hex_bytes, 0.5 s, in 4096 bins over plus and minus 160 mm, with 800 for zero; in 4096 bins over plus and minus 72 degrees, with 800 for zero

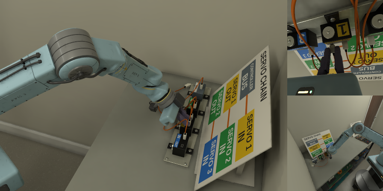R 137 788 721, 68 69 -23, 33 -1 94, 12. Camera 855, -1 69 73, 100 1 0

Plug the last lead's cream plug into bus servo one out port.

7FA7FD7EC800800800FFF
